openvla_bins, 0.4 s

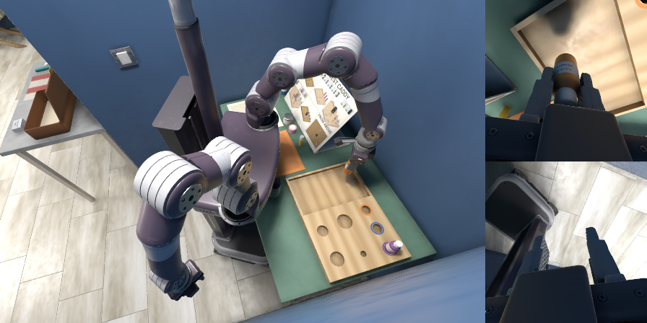R -154 378 720, 8 54 84, -71 62 -33, 48. L 438 10 933, 7 53 85, -40 79 -46, 32. Base. Camera 973, -7 -54 -84

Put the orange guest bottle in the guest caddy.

128 128 128 128 128 128 131 160 189 98 130 142 151 72 128 128 128
